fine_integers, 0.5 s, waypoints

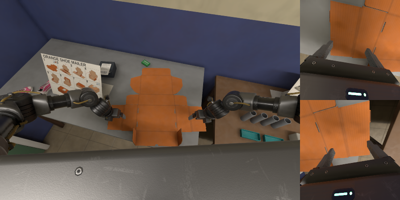R 394 -324 72, 16 11 -98, 0 -99 -12, 100. L 431 200 70, 13 -13 -98, -14 -98 11, 100. Base. Camera 116 -3 842, 48 -2 -87, -5 -100 0
39434,-32436,7226,-30175,191,-2367,9985,43054,19976,6957,30063,-1978,2155,9996,0,0,0

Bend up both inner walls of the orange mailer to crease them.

41789,-34486,1634,-30872,1061,-2147,9985,45612,21554,1405,30763,-991,2105,9996,1,0,0
